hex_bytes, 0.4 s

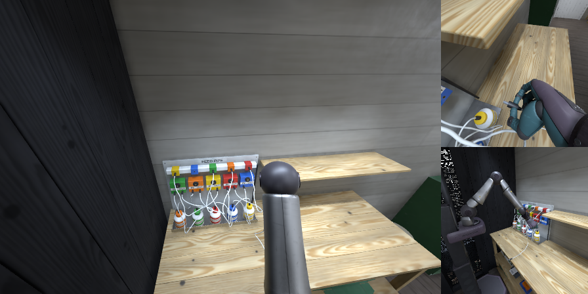R 282 736 621, -33 81 49, 94 31 12, 1, tips 18 35 106, 19 57 108, 7 45 63, -10 42 56, -22 42 51. Base. Camera 1011, 0 47 88, 100 0 0

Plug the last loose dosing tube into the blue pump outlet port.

AEC841B3E8147FB821FFF800800800800800800800800800800800800800800800800800800
